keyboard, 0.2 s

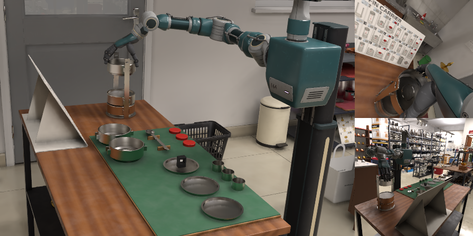R -215 502 2026, -6 100 0, -100 -6 -4, 96, tips 15 -19 119, 21 113 120, 4 114 121, -13 111 120, -28 105 102. Base. Camera 737, 2 34 94, 100 -5 0

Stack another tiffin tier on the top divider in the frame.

> a1 f36
